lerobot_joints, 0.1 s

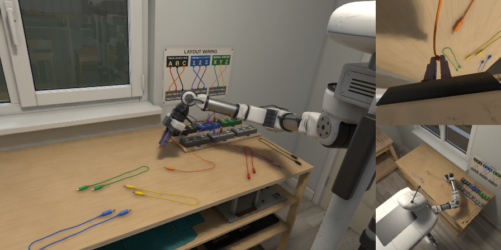R joints 27 68 -78 90 -99 75 -27, 782 272 96, 4 48 -87, -100 9 0, 11. Torso joints 682. Base. Camera -75 671 616, 78 -47 -41, -49 -87 7
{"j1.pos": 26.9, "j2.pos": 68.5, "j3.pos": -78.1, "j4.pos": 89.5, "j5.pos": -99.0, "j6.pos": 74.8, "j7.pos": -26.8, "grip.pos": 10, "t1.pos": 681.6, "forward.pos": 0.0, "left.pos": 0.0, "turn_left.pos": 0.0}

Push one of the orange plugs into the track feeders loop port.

{"j1.pos": 23.8, "j2.pos": 75.1, "j3.pos": -78.5, "j4.pos": 84.7, "j5.pos": -96.0, "j6.pos": 82.8, "j7.pos": -31.2, "grip.pos": 0, "t1.pos": 681.6, "forward.pos": 0.0, "left.pos": 0.0, "turn_left.pos": 0.0}
